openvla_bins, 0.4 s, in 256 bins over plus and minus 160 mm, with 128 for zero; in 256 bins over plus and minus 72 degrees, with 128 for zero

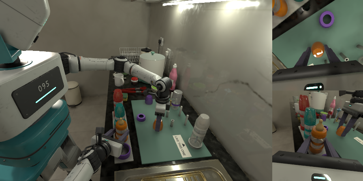R -74 205 692, 31 -12 94, 94 20 -28, 53. L 124 194 773, -3 86 51, 22 -49 84, 61. Base. Camera 589, 3 -86 -51

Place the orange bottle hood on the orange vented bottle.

128 128 128 128 128 128 88 128 128 128 128 128 128 112 128 128 128
